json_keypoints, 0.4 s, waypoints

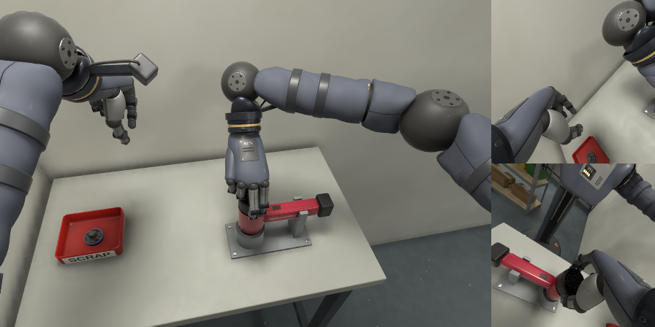R 541 -67 157, -1 0 -100, -90 44 1, 50, tips 16 14 124, 23 79 126, 6 80 125, -10 43 56, -22 41 51. L 692 100 299, 0 0 -100, -80 60 0, 12, tips 15 -27 124, 15 -66 125, 7 -44 75, -10 -40 66, -21 -39 59. Base. Camera 248 171 658, 55 -40 -73, -56 -83 4
{"right": {"points": [541.9, -66.8, 277.2, 572.3, -82.1, 156.9, 509.2, -51.4, 157.5], "thumb": [15.6, 14.1, 124.4], "index": [22.9, 79.1, 125.5], "middle": [5.7, 79.7, 125.3], "ring": [-9.8, 42.6, 56.0], "little": [-21.8, 41.4, 51.3]}, "left": {"points": [691.6, 100.0, 418.8, 678.6, 109.4, 298.8, 704.4, 90.1, 298.8], "thumb": [15.4, -27.4, 124.2], "index": [15.4, -65.8, 125.0], "middle": [6.5, -43.6, 74.6], "ring": [-9.8, -40.0, 65.6], "little": [-21.3, -38.5, 59.2]}, "base": [0.0, 0.0, 0.000]}

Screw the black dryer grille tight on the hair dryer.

{"right": {"points": [540.5, -66.9, 276.0, 563.8, -80.1, 155.8, 515.5, -53.3, 156.2], "thumb": [17.0, 39.2, 119.4], "index": [21.6, 67.0, 123.7], "middle": [5.9, 66.6, 122.2], "ring": [-9.9, 42.9, 55.9], "little": [-21.3, 41.3, 51.4]}, "left": {"points": [691.7, 99.7, 418.6, 678.6, 109.2, 298.6, 704.6, 89.7, 298.6], "thumb": [15.8, -28.0, 124.2], "index": [15.9, -65.4, 125.0], "middle": [6.1, -43.5, 73.9], "ring": [-9.9, -40.1, 65.7], "little": [-20.9, -38.5, 59.0]}, "base": [0.1, 0.0, 0.000]}
